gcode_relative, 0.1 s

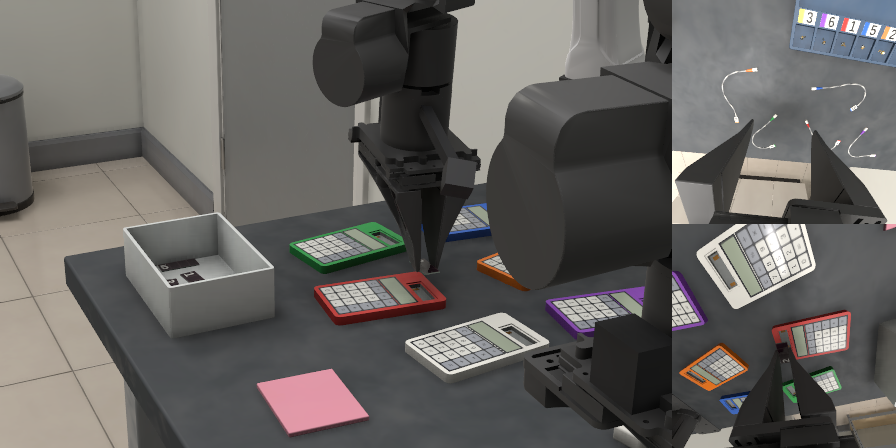R 343 -160 39, -1 -8 -100, 100 -7 0, 14. L 400 292 112, -1 2 -100, -1 100 2, 75. Camera 744 605 434, -35 -85 -39, -93 38 1

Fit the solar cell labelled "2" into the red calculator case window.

T1 G91 G1 X-0.4 Y0.0 Z-2.9 A0.8 B0.0 C0.5 S12.9
